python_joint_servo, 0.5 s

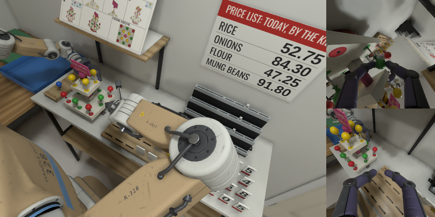R joints 124 22 -118 125 -26 -20 -135, 412 4 1071, 45 62 -64, 81 -59 0, 17, tips 0 -17 146, 0 17 146. L joints 81 47 -120 56 19 75 -51, 474 246 974, -1 -95 -30, 77 -20 60, 21, tips 0 19 146, 0 -19 147. Torso joints 509. Base. Camera 118 -365 1617, 55 32 -77, 62 -78 12
right.servo_j([2.164, 0.382, -2.066, 2.179, -0.451, -0.352, -2.362])
right.gripper.move(0.017)
right.move_thumb(0.000, -0.017, 0.146)
right.move_index(0.000, 0.017, 0.146)
left.servo_j([1.420, 0.815, -2.098, 0.986, 0.338, 1.303, -0.897])
left.gripper.move(0.021)
left.move_thumb(0.000, 0.019, 0.146)
left.move_index(0.000, -0.019, 0.147)
torso.move(0.509)
base.move(0.000, 0.000, 0.000)

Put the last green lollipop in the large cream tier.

right.servo_j([2.165, 0.381, -2.066, 2.179, -0.451, -0.352, -2.361])
right.move_thumb(0.000, -0.017, 0.145)
left.servo_j([1.430, 0.875, -2.090, 0.993, 0.329, 1.324, -0.876])
left.gripper.move(0.035)
left.move_thumb(0.000, 0.026, 0.146)
left.move_index(0.000, -0.026, 0.147)
